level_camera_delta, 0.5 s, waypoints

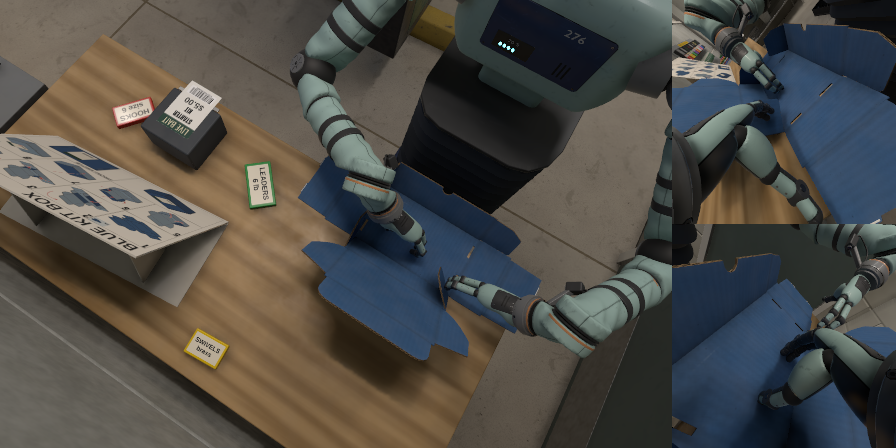R 166 858 243, 1 100 -1, 79 -1 -61, 57, tips 13 4 104, 17 74 105, 4 73 105. L 308 833 109, 4 100 -3, 86 -5 -52, 81, tips 12 31 89, 18 -110 89, 4 -109 92. Base. Camera 1732, 4 95 30, 100 -4 0

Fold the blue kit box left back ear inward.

R498511501501500501501t499500500i500499500m500502501 L479513501500500500500t500500501i499500500m500497498 B500500500
